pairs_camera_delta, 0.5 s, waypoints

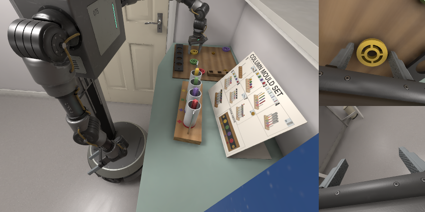R -396 340 893, -82 57 -5, -33 -39 86, 110. L 272 -425 1209, -2 67 75, -96 19 -20, 74. Base. Camera 1487, 2 -67 -74

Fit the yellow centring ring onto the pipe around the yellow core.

R: position x=+0 y=+0 z=+0 | L: position x=+0 y=-1 z=-1 grip=-22 | base forward=+0 left=+0 turn_left=+0.0
